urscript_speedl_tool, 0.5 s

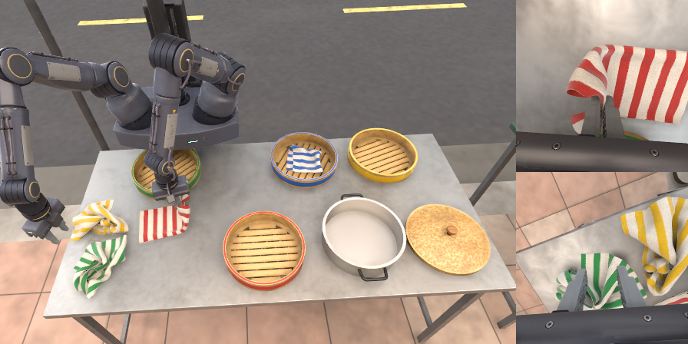R -635 915 548, -1 100 1, 21 -1 98, 36. L -301 972 694, 4 100 0, -97 4 -23, 3. Base. Camera 1796, -2 76 65, 100 2 0

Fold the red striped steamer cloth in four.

speedl(in_tool([0.001, 0.000, 0.000, 0.00, 0.00, 0.00]), a=5) # right
rq_move(171) # right
speedl(in_tool([0.002, 0.083, -0.006, 0.27, 0.00, 0.00]), a=5) # left
rq_move(253) # left
set_base([0.000, 0.000, 0.000])
